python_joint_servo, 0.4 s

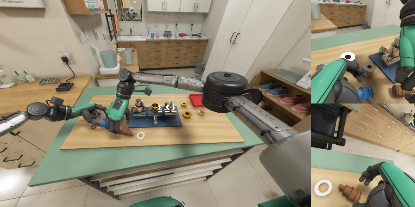R joints 91 12 -93 70 123 -82 -88, 433 64 935, 1 0 -100, -80 61 -1, 44, tips 15 18 124, 23 76 126, 6 76 125, -10 40 66, -22 39 60. L joints 55 66 -61 102 111 -42 7, 490 157 931, -25 -62 -74, -93 37 1, 43, tips 15 -18 124, 24 -76 125, 7 -76 125, -10 -40 66, -21 -39 60. Torso joints 270. Base. Head -11 36. Camera 128 -17 1331, 73 -16 -67, -19 -98 2
right.servo_j([1.580, 0.203, -1.620, 1.224, 2.153, -1.432, -1.543])
right.gripper.move(0.044)
right.move_thumb(0.015, 0.018, 0.124)
right.move_index(0.023, 0.076, 0.126)
right.move_middle(0.006, 0.076, 0.125)
right.move_ring(-0.010, 0.040, 0.066)
right.move_little(-0.022, 0.039, 0.060)
left.servo_j([0.956, 1.151, -1.064, 1.773, 1.937, -0.734, 0.116])
left.gripper.move(0.043)
left.move_thumb(0.015, -0.018, 0.124)
left.move_index(0.024, -0.076, 0.125)
left.move_middle(0.007, -0.076, 0.125)
left.move_ring(-0.010, -0.040, 0.066)
left.move_little(-0.021, -0.039, 0.060)
torso.move(0.270)
base.move(0.000, 0.000, 0.000)
head.move(-0.197, 0.635)

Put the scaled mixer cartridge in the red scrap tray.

right.servo_j([1.526, 0.191, -1.632, 1.194, 2.117, -1.406, -1.578])
right.gripper.move(0.034)
right.move_thumb(0.015, 0.026, 0.123)
right.move_index(0.023, 0.070, 0.125)
right.move_middle(0.006, 0.071, 0.124)
right.move_ring(-0.010, 0.040, 0.065)
right.move_little(-0.022, 0.039, 0.058)
left.servo_j([0.908, 1.129, -1.070, 1.740, 1.941, -0.701, 0.062])
left.gripper.move(0.038)
left.move_thumb(0.015, -0.020, 0.125)
left.move_index(0.024, -0.074, 0.125)
left.move_middle(0.007, -0.074, 0.125)
left.move_ring(-0.011, -0.040, 0.066)
left.move_little(-0.020, -0.039, 0.060)
